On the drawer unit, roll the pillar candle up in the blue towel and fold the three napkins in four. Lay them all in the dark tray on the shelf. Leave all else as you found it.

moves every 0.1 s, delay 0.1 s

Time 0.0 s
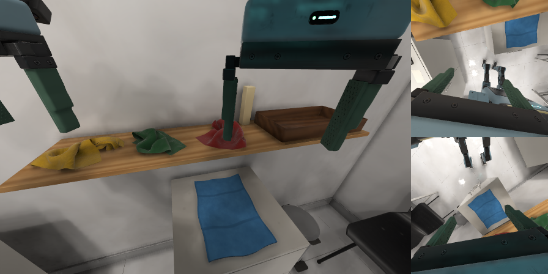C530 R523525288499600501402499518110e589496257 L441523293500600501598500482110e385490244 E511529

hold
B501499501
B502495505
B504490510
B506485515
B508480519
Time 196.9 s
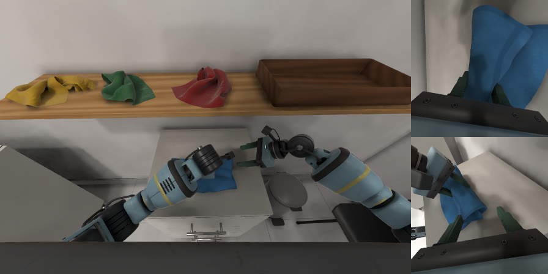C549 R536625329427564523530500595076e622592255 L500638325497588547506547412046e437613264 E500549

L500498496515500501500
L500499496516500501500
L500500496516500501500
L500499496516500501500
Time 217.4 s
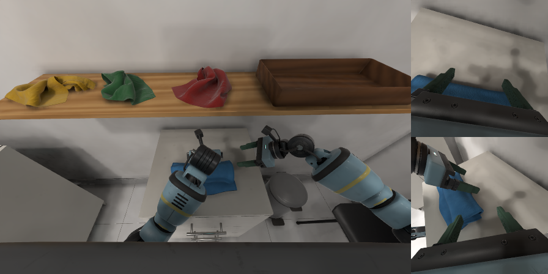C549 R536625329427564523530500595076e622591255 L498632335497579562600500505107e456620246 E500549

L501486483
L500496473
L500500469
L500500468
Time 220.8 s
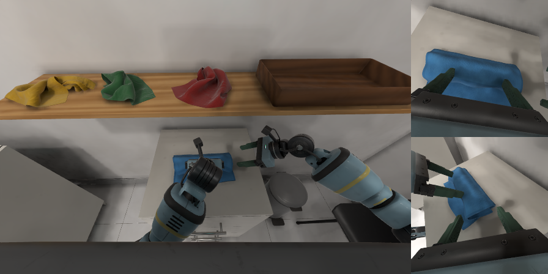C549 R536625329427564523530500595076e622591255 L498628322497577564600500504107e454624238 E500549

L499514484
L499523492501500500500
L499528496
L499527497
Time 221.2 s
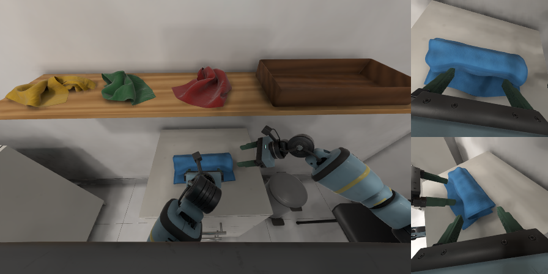C549 R536625329427564523530500595076e622591255 L498634315498574567600500503107e449626229 E500549

L499521498
L500515499
L500508500
hold
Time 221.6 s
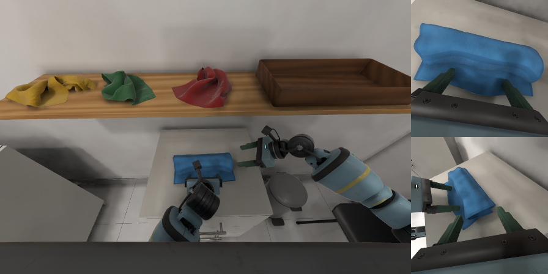C549 R536625329427564523530500595076e622591255 L497643314498574567600500503107e447627226 E500549

hold
L500503489
L500503477e493503485
L500503470e492503481
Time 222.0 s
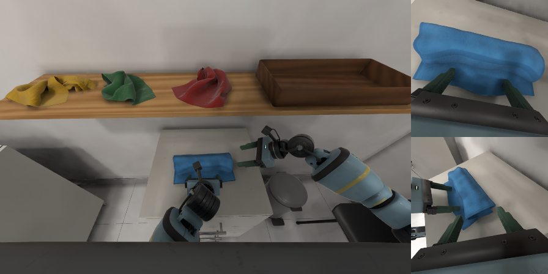C549 R536625329427564523530500595076e622592255 L497643312498574568600500503107e446628224 E500549

L500503469
L499503470
L499503470
L500503470
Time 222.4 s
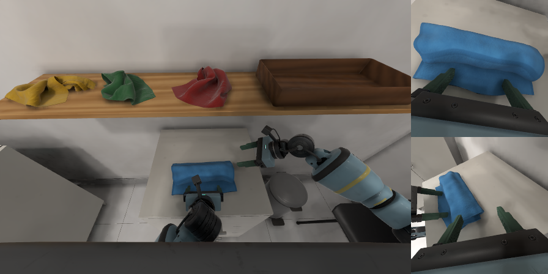C549 R536625329427564523530500595076e622591255 L497643300498573568600500503107e443628216 E500549

L499501471
L495489478e495499488
R499500498 L490478488e495499497
R494500487499499498500 L481479495497504500500e488500501
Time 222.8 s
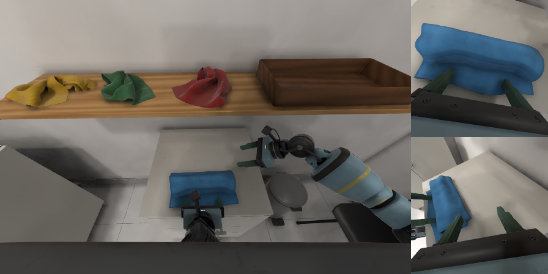C549 R536625329427564523530500595076e622591255 L497641289498574567600500503107e441628208 E500549

R488501475499498496497 L474489498496508501500e476500501
R484501470499498495500 L471494498496510501500e469499502
R484501469499498495500 L470495499495510500500
R485501469498497496500 L470495499495510500500
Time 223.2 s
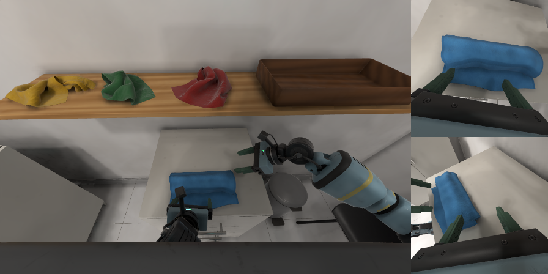C549 R532625320429568521528499596073e623591253 L487635287504577564600501493107e432628208 E500549

R484501470498496496500 L473495499496509501500
R477502478499493497500 L484497499497505501500
R470503486500488498497 L494499500499502500500
R468504490500486498500
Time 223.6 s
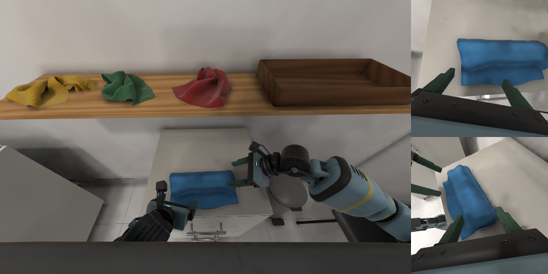C549 R524626308432572515521500598073e622593254 L476633287511581558598500481107e421626209 E500549

R468504490500486498500
R467504490500486498500
R470503491500487499500
R481502494500492499500
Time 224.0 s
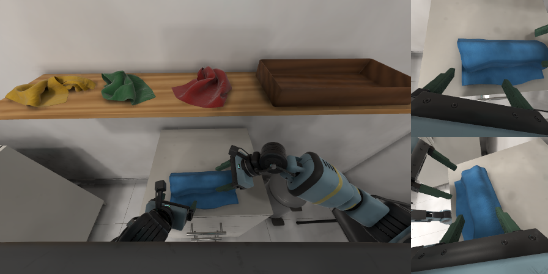C549 R510628304433574501501499600070e611597262 L476633287512581558598500480107e420626209 E500549

hold
hold
hold
R494502504500500501505
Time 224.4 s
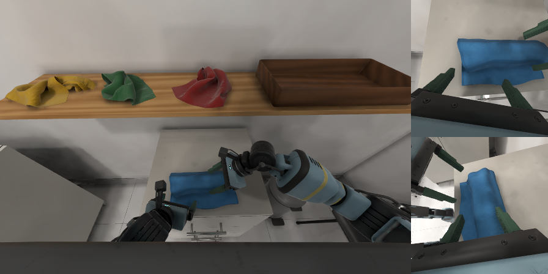C549 R505628302434575496493499600070e607598265 L476633287512581558598500480107e420626209 E500549

R487506507
R487513505
R490517502
R495512500
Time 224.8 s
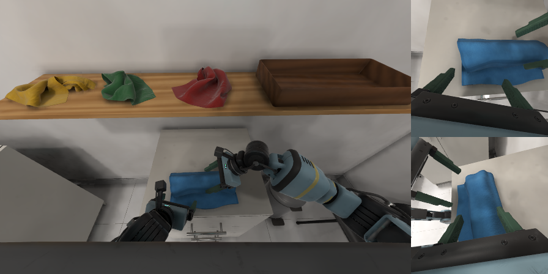C549 R501631304433574496493499600075e603600267 L476633287512581558598500480107e420626209 E500549

hold
hold
hold
R498509500
R496516500499500500493
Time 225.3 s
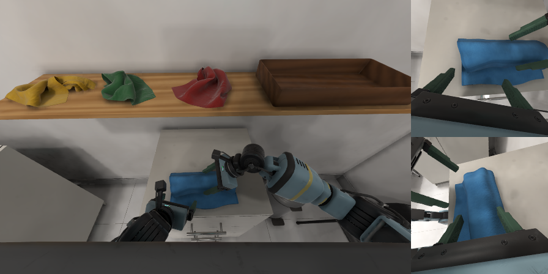C549 R500634304433574496493499600075e602601266 L476633287512581558598500480107e420626209 E500549

R497513500
R499504500500500500493
hold
hold
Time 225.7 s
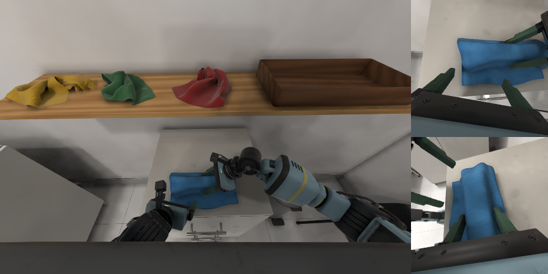C549 R499639304433574495493500600061e600602265 L476633287512581558598500480107e420626209 E500549

R500500500500500500493
hold
R500500500500500500493
hold
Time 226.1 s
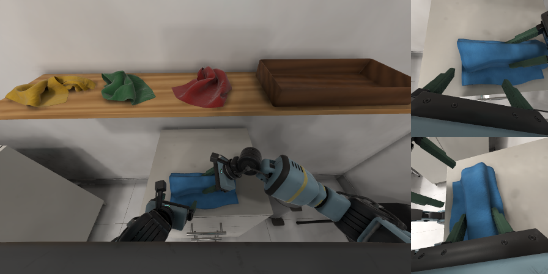C549 R498638304433574495493500600054e600602265 L476633287512581558598500480107e420626209 E500549

R500500500500500500493
hold
hold
hold
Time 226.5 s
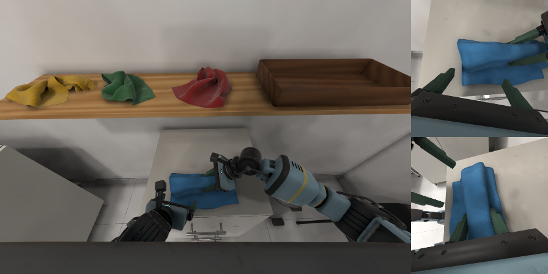C549 R498638304433574496493500600045e600602265 L476633287512581558598500480107e420626209 E500549

R500500500500500500493
R500493500500500500504
R501480500
R501470500
R500467499
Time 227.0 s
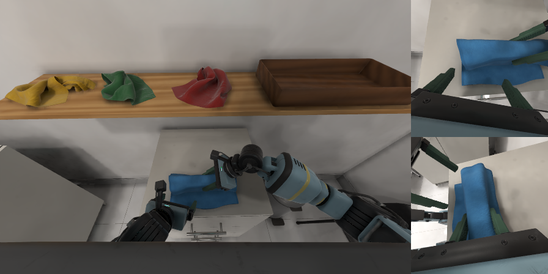C549 R499633304433574496493500600045e601601266 L476633287512581558598500480107e420626209 E500549

R500467499
R501468500
R501475501
R500487500
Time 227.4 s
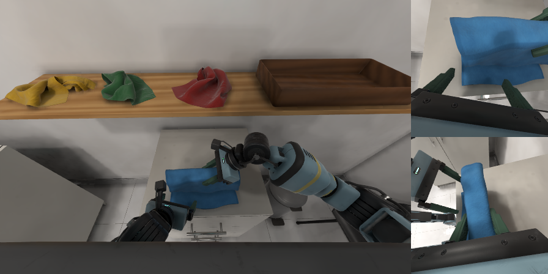C549 R499620304433574496493500600045e601597270 L476633287512581558598500480107e420626209 E500549

R500497500500500500500
hold
R500500500
hold
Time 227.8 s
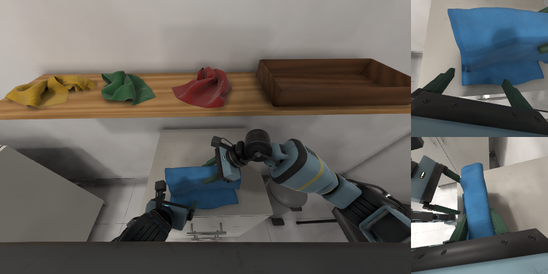C549 R499618304433574495493500600045e601596272 L476633287512581558598500480107e420626209 E500549

hold
hold
hold
hold
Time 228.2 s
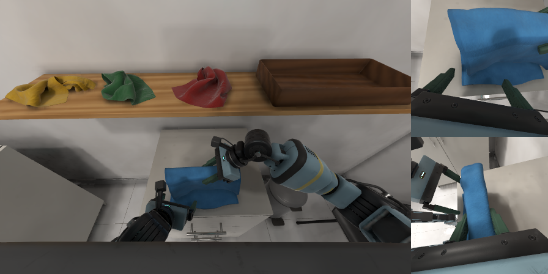C549 R499618304433574495493500600045e601596272 L476633287512581558598500480107e420626209 E500549

hold
hold
hold
hold
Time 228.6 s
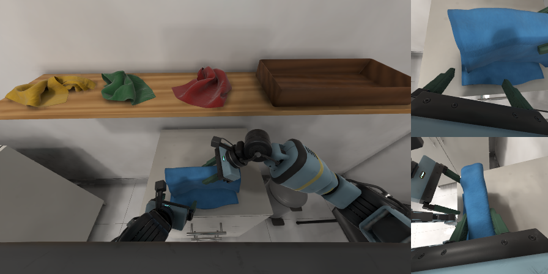C549 R499618304433574495493500600045e601596272 L476633287512581558598500480107e420626209 E500549

hold
hold
hold
hold
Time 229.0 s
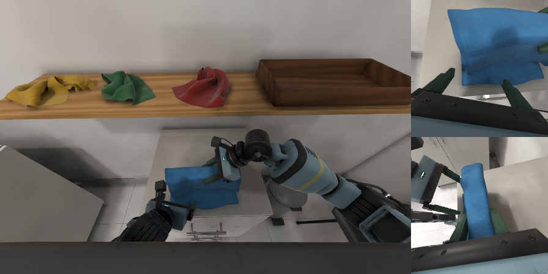C549 R499618304433574495493500600045e601596272 L476633287512581558598500480107e420626209 E500549

hold
hold
hold
hold
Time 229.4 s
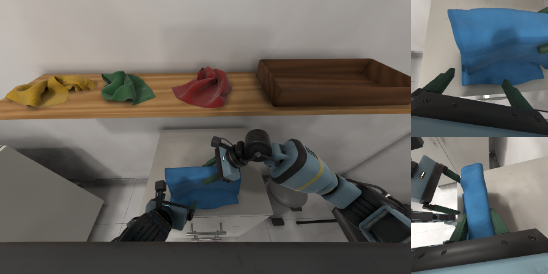C549 R499618304433574495493500600045e601596272 L476633287512581558598500480107e420626209 E500549

hold
hold
hold
R500506501e501499500
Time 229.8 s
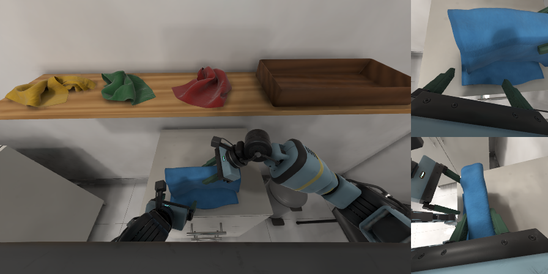C549 R499618304433574495493500600045e601596272 L476633287512581558598500480107e420626209 E500549

R500512504
R500515511
R499515516
R500515519
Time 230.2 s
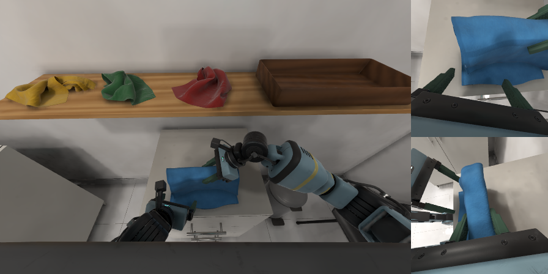C549 R499623307433574495493500600045e601596271 L476633287512581558598500480107e420626209 E500549

R500514520
R500514520
R500515520
R499514519
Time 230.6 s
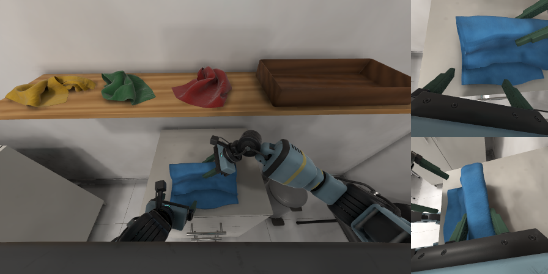C549 R499631317433574495493500600045e596597273 L476633287512581558598500480107e420626209 E500549

R499513519
R500511515
R500509511
R500507509
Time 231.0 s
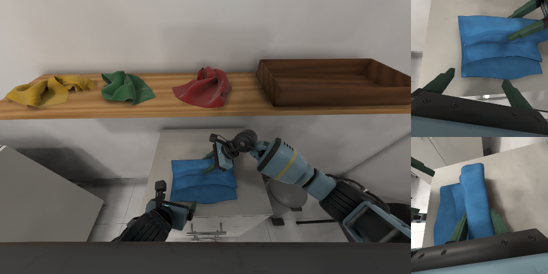C549 R498637323433574495493500600045e592598275 L476633287512581558598500480107e420626209 E500549

R500506508
R500503505
hold
hold
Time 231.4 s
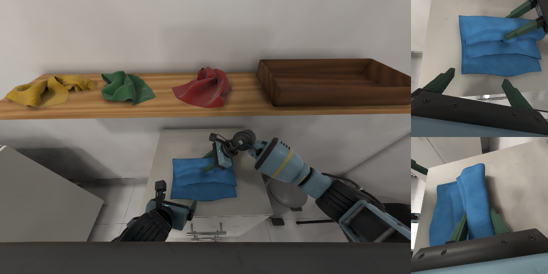C549 R498638325433574495493500600045e591598275 L476633287512581558598500480107e420626209 E500549

hold
R501500500
hold
hold
R500500500500500500525
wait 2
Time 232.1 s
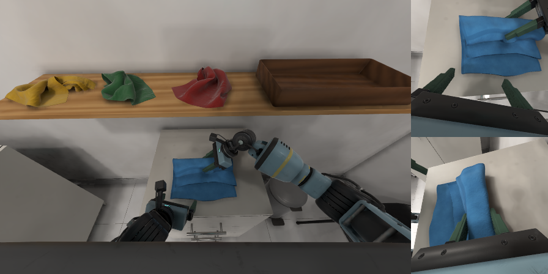C549 R498638326433574495493500600047e591598275 L476633287512581558598500480107e420626209 E500549

hold
hold
hold
hold
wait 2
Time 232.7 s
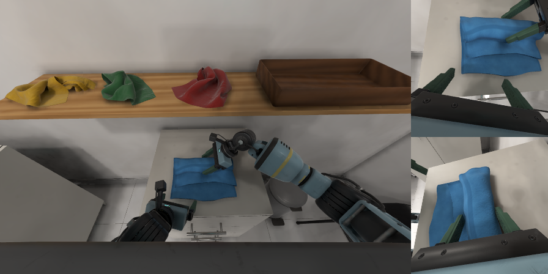C549 R498638326433574495493500600070e591598276 L476633287512581558598500480107e420626209 E500549

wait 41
R503494500500500502503
R509485500500500505500
R514478500500500506505
R515475500500500507500
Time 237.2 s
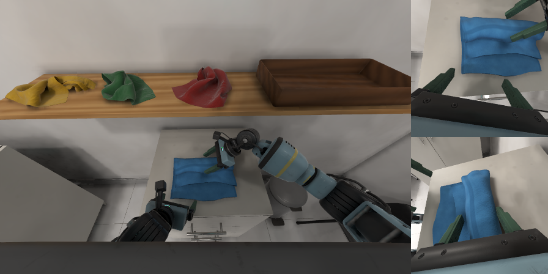C549 R501634326430571496493500600076e593598275 L476633287512581558598500480107e420626209 E500549

R521480496500502507497 L504498504500498500500
R532490490500505506500 L511495511500494500500
R540497486500508505495 L518492515500492500500
R543499485500509505500 L519490516500492500500
